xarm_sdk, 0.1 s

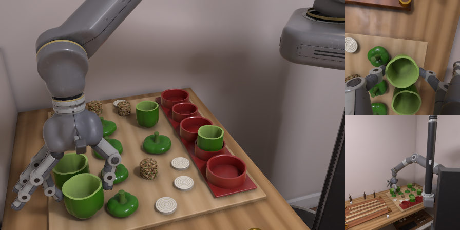R 469 594 74, -8 11 -99, 71 70 2, 77, tips 0 -52 175, 30 124 158, 0 49 177, -30 124 158. Base. Camera 62 1021 569, 36 -79 -50, -91 -41 -1
arm.set_servo_cartesian([468.6, 594.0, 74.4, 178.7, -8.0, 135.0])
arm.set_gripper_position(431)
arm.move_thumb(0.0, -51.9, 174.8)
arm.move_index(30.3, 123.8, 157.6)
arm.move_middle(0.0, 48.6, 176.9)
arm.move_ring(-30.3, 123.8, 157.6)
base.move(0.0, 0.0, 0.0)

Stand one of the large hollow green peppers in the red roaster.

arm.set_servo_cartesian([468.6, 594.1, 74.9, 178.7, -8.0, 135.0])
arm.set_gripper_position(334)
arm.move_thumb(0.0, -43.9, 174.8)
arm.move_index(30.3, 116.8, 163.6)
arm.move_middle(0.0, 37.6, 174.9)
arm.move_ring(-30.3, 116.8, 163.6)
base.move(0.3, 0.0, 0.0)
